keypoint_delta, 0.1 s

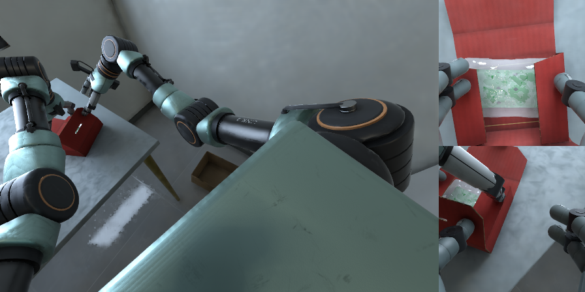R -451 471 448, -74 65 -19, -26 0 97, 77, tips 0 -48 146, 12 46 147, -12 46 147. L -520 500 363, -33 94 5, 27 4 96, 86, tips 0 52 145, 12 -51 147, -12 -51 146. Base. Camera 1336, 0 87 50, 100 0 0

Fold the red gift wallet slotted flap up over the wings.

R496505501499501505502500496t500502500i500499500m500500500 L500501500500501500500500500t500500500i500499500m500499500 B500500500
